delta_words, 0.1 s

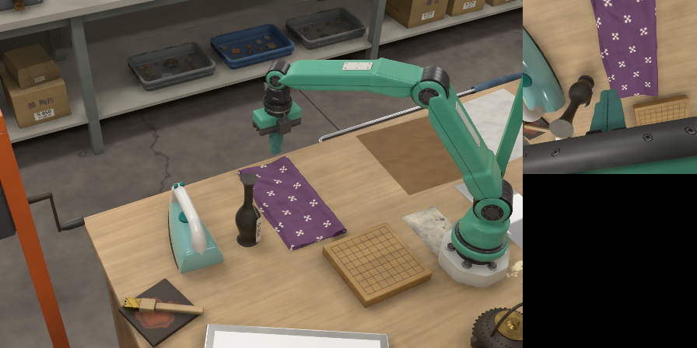R 61 1054 1297, 0 100 0, 89 0 46, 0. Camera 1290, 2 66 75, 100 -2 0

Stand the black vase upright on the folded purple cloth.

R left 23 up 5 near 36 tipaway 0 open 40
